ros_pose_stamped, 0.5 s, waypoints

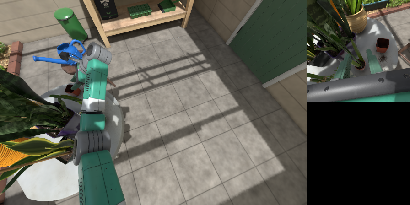R 506 415 779, -31 77 -56, 93 37 0, 37. Camera 256 3 1223, 36 2 -93, 5 -100 0
pose: {position: {x: 0.5056, y: 0.4148, z: 0.7788}, orientation: {x: -0.497, y: -0.730, z: -0.264, w: 0.389}}
gripper: {position: 0.0370}

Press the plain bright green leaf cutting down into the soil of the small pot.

pose: {position: {x: 0.5055, y: 0.4152, z: 0.8048}, orientation: {x: -0.496, y: -0.730, z: -0.264, w: 0.389}}
gripper: {position: 0.0366}
